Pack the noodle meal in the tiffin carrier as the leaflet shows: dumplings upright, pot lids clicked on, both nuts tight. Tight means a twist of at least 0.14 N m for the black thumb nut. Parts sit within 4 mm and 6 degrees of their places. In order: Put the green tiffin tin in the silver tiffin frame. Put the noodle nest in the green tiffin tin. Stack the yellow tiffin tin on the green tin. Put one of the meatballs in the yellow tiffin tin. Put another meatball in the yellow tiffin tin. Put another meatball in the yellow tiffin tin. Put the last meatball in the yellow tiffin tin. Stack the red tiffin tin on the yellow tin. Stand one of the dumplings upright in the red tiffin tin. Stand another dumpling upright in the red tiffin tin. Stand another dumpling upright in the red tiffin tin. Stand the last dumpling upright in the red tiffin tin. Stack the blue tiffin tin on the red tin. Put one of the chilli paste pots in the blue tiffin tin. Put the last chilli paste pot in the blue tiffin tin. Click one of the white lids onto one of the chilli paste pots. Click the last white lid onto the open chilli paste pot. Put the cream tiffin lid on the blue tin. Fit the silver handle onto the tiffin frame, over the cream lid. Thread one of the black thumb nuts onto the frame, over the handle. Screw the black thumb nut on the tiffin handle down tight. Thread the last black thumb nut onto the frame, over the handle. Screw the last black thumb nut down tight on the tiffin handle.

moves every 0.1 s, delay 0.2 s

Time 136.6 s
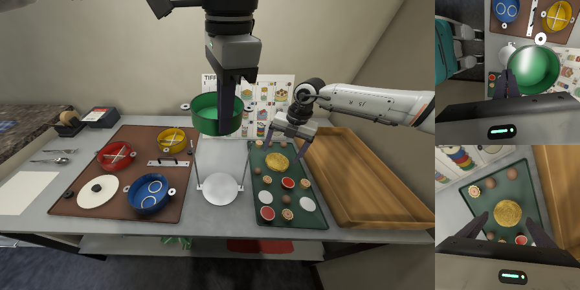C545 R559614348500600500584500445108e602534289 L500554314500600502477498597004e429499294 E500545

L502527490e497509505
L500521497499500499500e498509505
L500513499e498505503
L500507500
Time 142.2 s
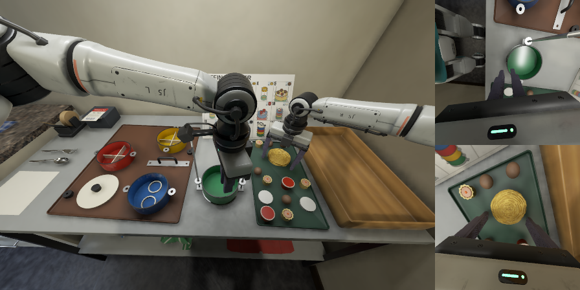C545 R559624348500600500584500445108e602539289 L502596305500600501477499597018e428515300 E500545

R500474500e502486498 L476492530500487500500e480496496
R500487500 L471491537500484500500e478496495
R500495500 L469491541500483500500
L469493541500483500500
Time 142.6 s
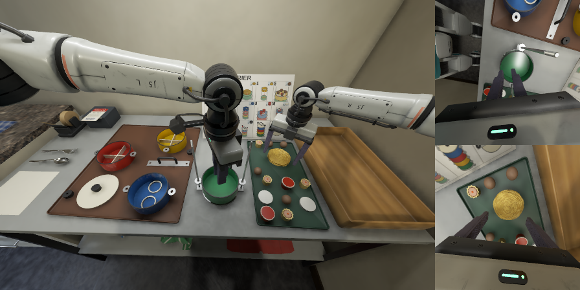C545 R559615348500600500584500445108e603535289 L496594313500600501465499594022e423514300 E500545

L469495540500483500500
L469498541500483501500
L470503542501483501500
L470506542501483500500
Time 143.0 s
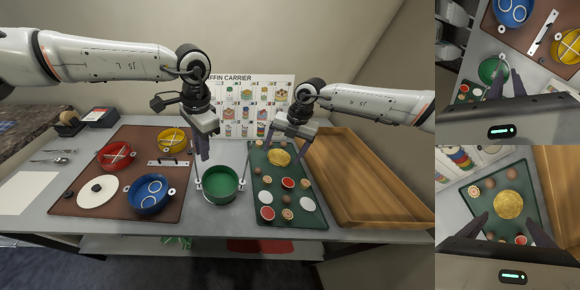C545 R559614348500600500584500445108e603534288 L482591331500600500441500581022e415515298 E500545

L471509542501483500500
L472511542501483500500
L473512542501483500500
L473511541501484500500
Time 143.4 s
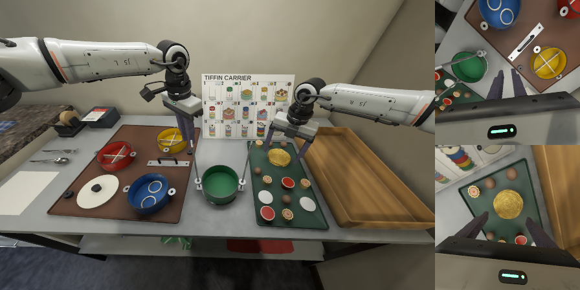C545 R559614348500600500584500445108e603534288 L468594350500600500422500562022e414519299 E500545

L478509534501487501500
L484507526501490501500
L490505518501493500500
L494503511501496500500
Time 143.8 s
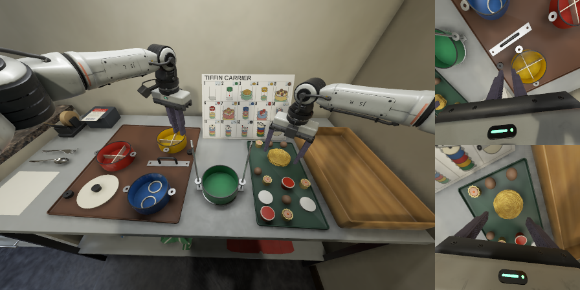C545 R559614348500600500584500445108e603534288 L457598367500600499409501542022e420526302 E500545

L497501506501498501500
hold
L500500501
hold
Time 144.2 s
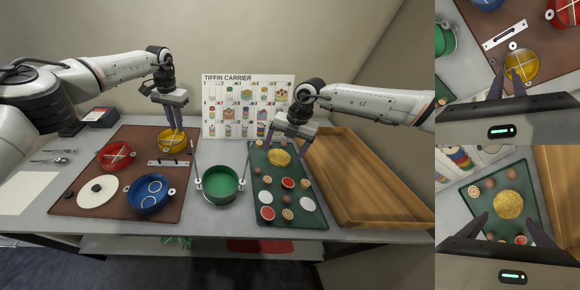C545 R559614348500600500584500445108e603534288 L453600373500600500406500535022e425529303 E500545

L500500500
hold
R501500502
R506500510
R510500518
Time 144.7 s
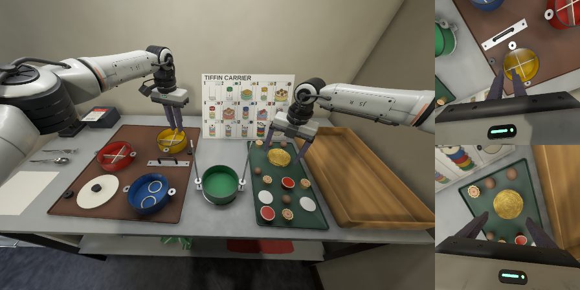C545 R559614348500600500584500445108e603534288 L453600373500600500406500535022e425529303 E500545

R509500515
R505500508
hold
R501500501
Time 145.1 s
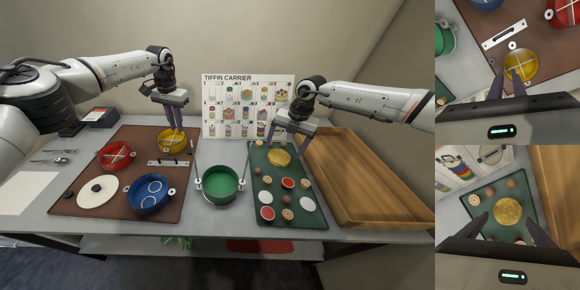C545 R562614354500600500584500445108e600535290 L453600373500600500406500535022e425529303 E500545

R500500501
hold
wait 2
R500510501
R501520502500501501500
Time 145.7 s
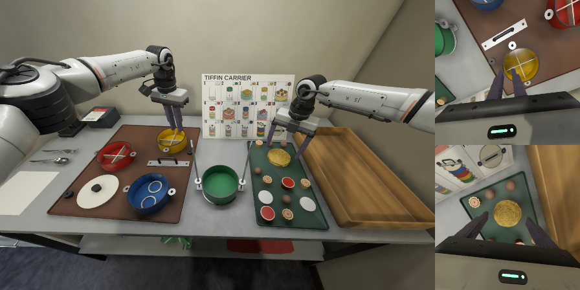C545 R563614355500600500584500445108e600535291 L453600373500600500406500535022e425529303 E500545

R501524501
R500521500
R499512500
hold
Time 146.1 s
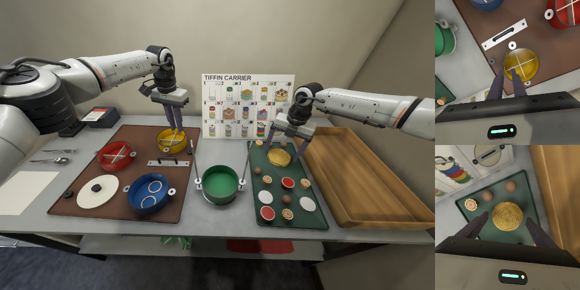C545 R563621355499600500583500445108e599538291 L453600373500600500406500535022e425529303 E500545

R500500500
hold
R500500500500500500481
R500500500
hold
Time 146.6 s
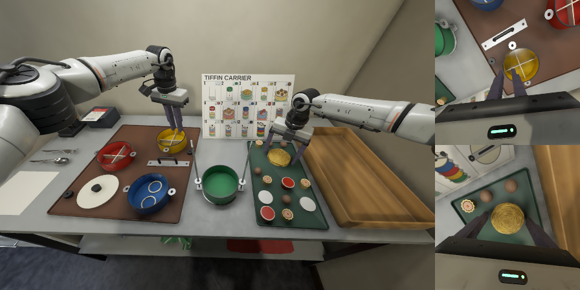C545 R563624355499600500583500445108e599540291 L453600373500600500406500535022e425529303 E500545

hold
hold
hold
R500497500
R500484500500500500497
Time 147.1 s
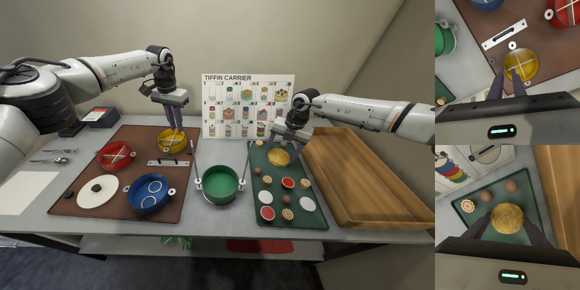C545 R563624355499600500583500445091e599540291 L453600373500600500406500535022e425529303 E500545

R500467500
R499454500
R496448499
R484451497e493474502
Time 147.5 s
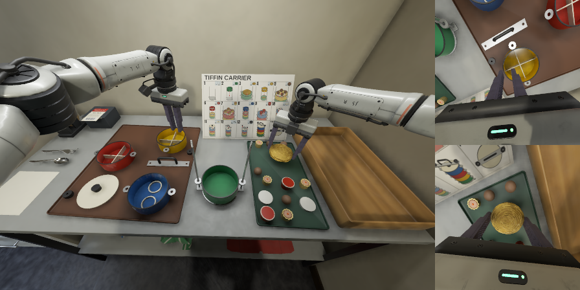C545 R563614355499600500583501445091e600537291 L453600373500600500406500535022e425529303 E500545

R470459495e486477506
R458471493
R450482492500501500500
R447488491
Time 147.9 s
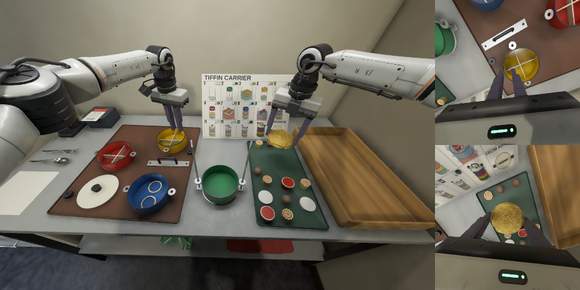C545 R554594354500600500583501445091e597526291 L453600373500600500406500535022e425529303 E500545

R446490491
R447489491
R448488490
R450484485
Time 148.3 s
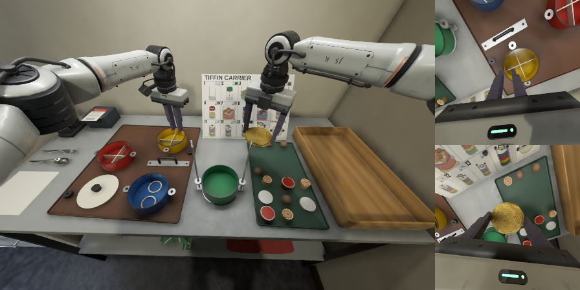C545 R530589350500600500583500444091e586523297 L453600373500600500406499535022e425529303 E500545

R455479480500501500500
R464473473e481481499
R472467468e489477495
R480465464
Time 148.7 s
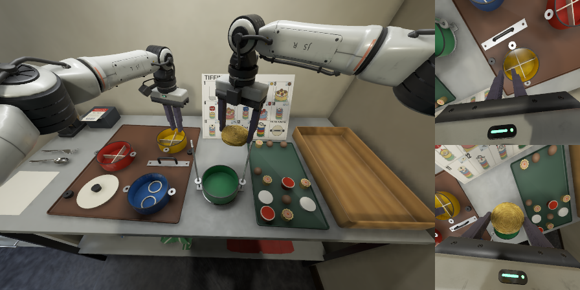C545 R509581342500600500582500443091e572519300 L453600373500600500406500535022e425529303 E500545

R485469462
R488493465
R491521472499501500500
R495542485
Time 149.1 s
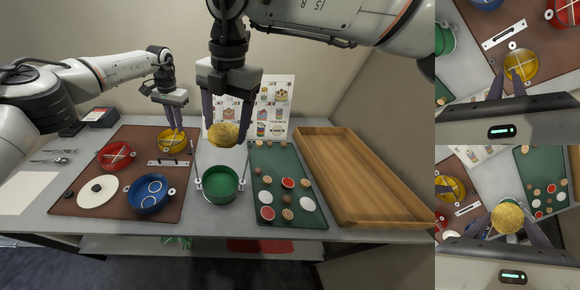C545 R500567326500600501582501443091e569509297 L453600373500600500406500535022e425529303 E500545

R499550495
R500547499
R500539500e502515504
R500526500
